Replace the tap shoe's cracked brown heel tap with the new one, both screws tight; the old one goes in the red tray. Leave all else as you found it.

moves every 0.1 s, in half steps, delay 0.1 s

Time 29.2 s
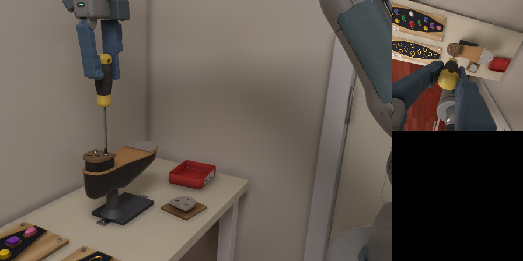C517 R462529431505600498552499585031e549469404

R503500501
R504494500500502500500
R508488498498512501500
R512486493498550501500
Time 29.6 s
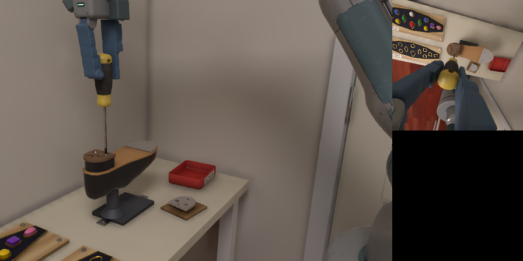C517 R462528431506600498553499585031e549469404

R514492489500592500500
R511496485500612500500
R505498484500618500500
R501496483500620500500
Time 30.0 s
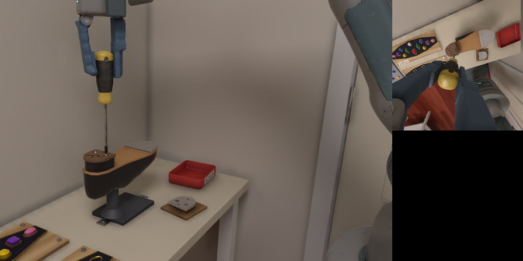C517 R464527429502600495594500533031e553466403

R498496481498620500500
R496496484498620500500
R493498487498620500500
R490498489498620501500
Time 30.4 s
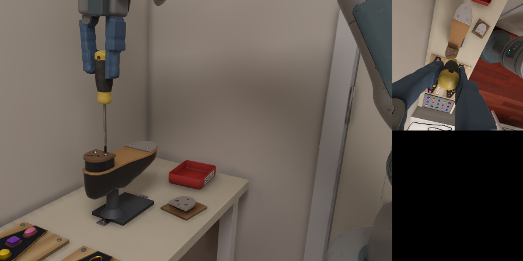C517 R463527425497600496585500447031e556465401

R487498493498620501500
R485496496497620500500
R484496501497620501500
R485498504500620500500
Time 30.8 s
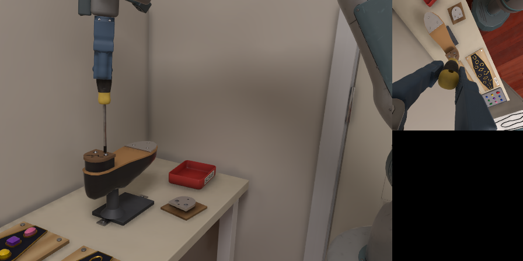C517 R459527424495600499512500401031e555465400

R488498508500620500500
R490496510498620502500
R493496514499620503500
R496496518500620503500
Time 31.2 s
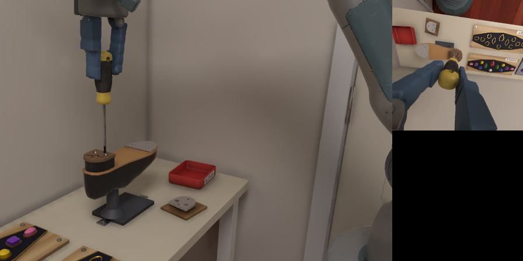C517 R456527426496600504430500428031e552467400

R498498517500620503500
R504498518500620500500
R507496519500622500500
R511496517500622502500
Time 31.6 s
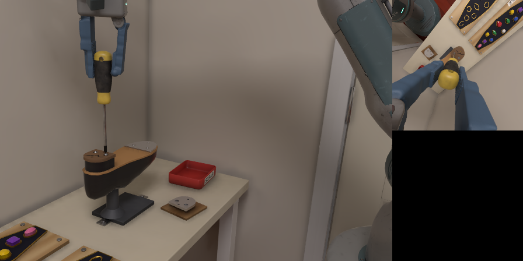C517 R455527429501600506400500509031e548469401

R512498512500612502500
R511500506500570500500
R507504503502526499500
R504506499
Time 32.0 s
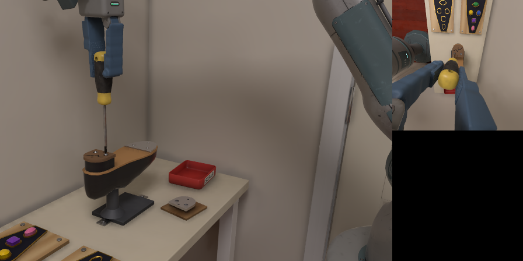C517 R457528431504600505427500568031e546470403

R502506496500492500500
R499504493500450500500
R496502488500406500500
R498502485500382500500
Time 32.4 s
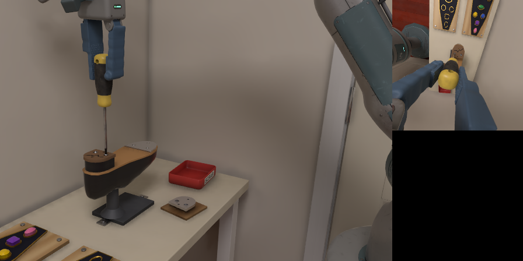C517 R456529430502600506413499549031e547470402

R498504484499378498500
R502504486500378498500
R506502484498378498500
R511502487499378497500
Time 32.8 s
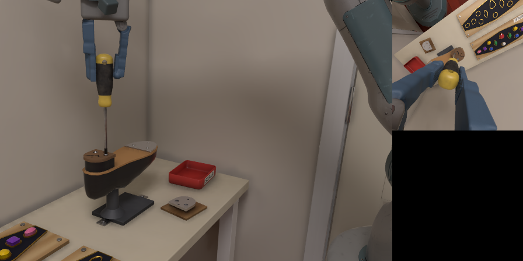C517 R456528427497600506407499463031e550468400

R512502488501378498500
R515502490501378499500
R517502493501378497500
R516502498501378497500
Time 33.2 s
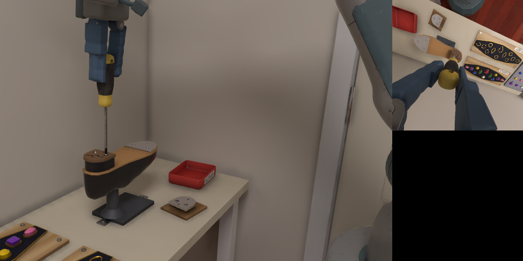C517 R458528424494600502471500404031e554465400

R518502501502378498500
R518502505502378498500
R517502507502378501500
R515502510503378499500
